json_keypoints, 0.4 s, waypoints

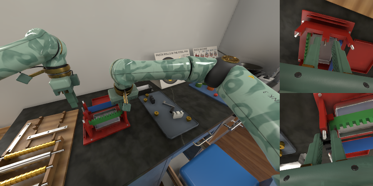R 516 -13 1040, 31 8 -95, -25 97 0, 16. L 518 183 1096, -4 0 -100, 97 26 -4, 22. Base. Head -12 34. Camera 170 -19 1348, 81 -18 -57, -21 -98 0
{"right": {"points": [479.5, -22.2, 1153.9, 520.8, -30.2, 1040.1, 511.6, 4.9, 1040.1]}, "left": {"points": [522.3, 183.8, 1216.4, 537.9, 188.8, 1095.7, 497.3, 178.0, 1097.3]}, "base": [0.0, 0.0, 0.000], "head": [-0.215, 0.600]}

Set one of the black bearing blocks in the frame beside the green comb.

{"right": {"points": [478.9, -22.2, 1147.6, 518.3, -22.4, 1033.8, 513.2, -3.0, 1033.8]}}
